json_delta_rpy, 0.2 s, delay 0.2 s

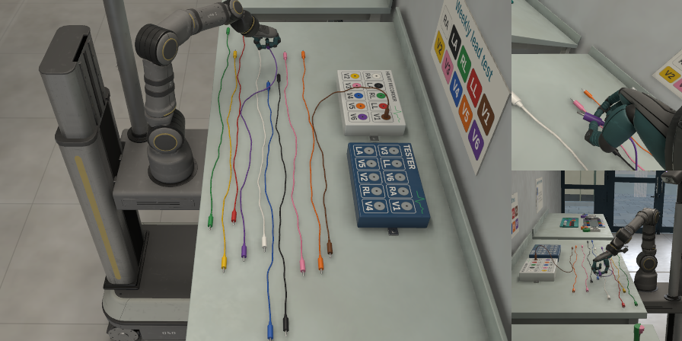R 349 351 914, 6 21 -97, 99 12 9, 2, tips 14 29 90, 15 48 92, 5 37 53. Base. Camera 333 -1155 1917, -1 69 -72, 100 1 -1

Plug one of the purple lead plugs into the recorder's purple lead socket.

{"arm": {"position": {"x": 30.1, "y": -39.1, "z": 8.4}, "rotation": {"roll": -8.6, "pitch": -2.7, "yaw": 2.8}, "grip": 0.00, "thumb": {"thumb_x": 0.5, "thumb_y": 1.2, "thumb_z": -0.6}, "index": {"index_x": 0.5, "index_y": -1.1, "index_z": -0.6}}}
